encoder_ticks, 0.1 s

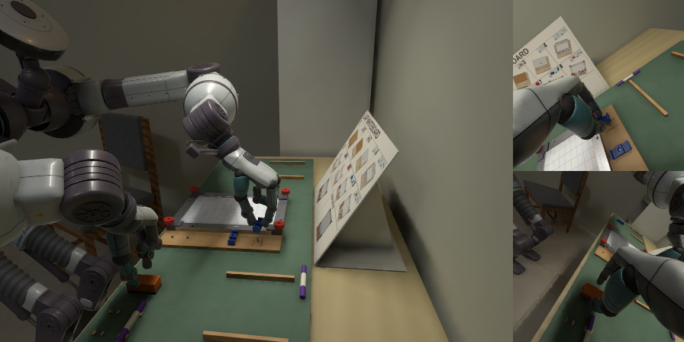R joints 137 77 -105 110 124 -67 -66, 605 -349 841, 0 0 -100, 0 100 0, 20, tips 22 30 153, 23 86 155, 8 54 93. L joints 132 14 -98 93 59 -75 82, 808 -158 859, -1 -1 -100, -100 5 1, 1, tips 21 -43 153, 24 -75 155, 9 -55 79. Torso joints 280. Base. Camera 933 -870 1242, -16 93 -34, 99 16 -4
3609,2928,848,3304,3460,1290,1301,20,22,30,153,23,86,155,8,54,93,3550,2211,934,3107,2719,1192,2986,1,21,-43,153,24,-75,155,9,-55,79,280,0,0,2048

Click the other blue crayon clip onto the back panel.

3610,2928,848,3306,3459,1291,1302,20,21,30,153,23,86,155,8,54,93,3543,2191,924,3098,2705,1174,3025,0,23,-53,150,25,-66,153,9,-55,79,280,0,0,2048
